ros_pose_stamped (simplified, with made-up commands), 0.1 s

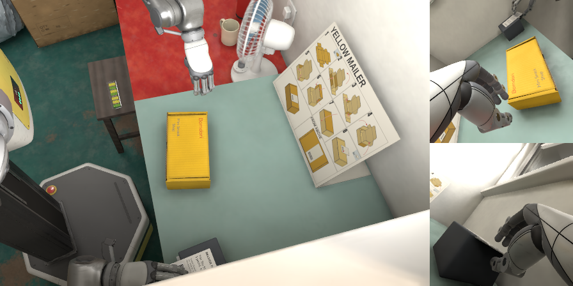R 285 -480 858, 72 -45 -53, 45 -28 85, 29, tips 15 28 134, 25 73 136, 6 73 135, -11 74 131. L 561 -8 933, 0 0 -100, 7 100 0, 24, tips 15 -31 134, 25 -71 136, 7 -71 135, -11 -72 131. Base. Camera 287 -607 1823, 24 40 -89, 89 -45 4
right_pose: {position: {x: 0.2854, y: -0.4801, z: 0.8582}, orientation: {x: 0.765, y: 0.426, z: 0.235, w: 0.422}}
right_gripper: {position: 0.0287}
right_thumb: {thumb_x: 0.0149, thumb_y: 0.0283, thumb_z: 0.1341}
right_index: {index_x: 0.0250, index_y: 0.0731, index_z: 0.1355}
right_middle: {middle_x: 0.0063, middle_y: 0.0732, middle_z: 0.1350}
right_ring: {ring_x: -0.0114, ring_y: 0.0738, ring_z: 0.1311}
left_pose: {position: {x: 0.5608, y: -0.0076, z: 0.9330}, orientation: {x: -0.034, y: -0.999, z: 0.000, w: 0.000}}
left_gripper: {position: 0.0237}
left_thumb: {thumb_x: 0.0153, thumb_y: -0.0309, thumb_z: 0.1343}
left_index: {index_x: 0.0253, index_y: -0.0707, index_z: 0.1357}
left_middle: {middle_x: 0.0065, middle_y: -0.0710, middle_z: 0.1352}
left_ring: {ring_x: -0.0113, ring_y: -0.0722, ring_z: 0.1310}
base: {forward: 0.0000, left: 0.0000, turn_left: 0.000}

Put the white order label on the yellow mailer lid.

right_pose: {position: {x: 0.2855, y: -0.4800, z: 0.8583}, orientation: {x: 0.765, y: 0.426, z: 0.235, w: 0.422}}
right_gripper: {position: 0.0206}
right_thumb: {thumb_x: 0.0158, thumb_y: 0.0319, thumb_z: 0.1341}
right_index: {index_x: 0.0250, index_y: 0.0675, index_z: 0.1355}
right_middle: {middle_x: 0.0063, middle_y: 0.0685, middle_z: 0.1351}
right_ring: {ring_x: -0.0115, ring_y: 0.0703, ring_z: 0.1311}
left_pose: {position: {x: 0.5608, y: -0.0078, z: 0.9330}, orientation: {x: -0.035, y: -0.999, z: -0.001, w: 0.000}}
left_gripper: {position: 0.0249}
left_thumb: {thumb_x: 0.0148, thumb_y: -0.0306, thumb_z: 0.1344}
left_index: {index_x: 0.0253, index_y: -0.0709, index_z: 0.1357}
left_middle: {middle_x: 0.0066, middle_y: -0.0712, middle_z: 0.1352}
left_ring: {ring_x: -0.0114, ring_y: -0.0721, ring_z: 0.1311}
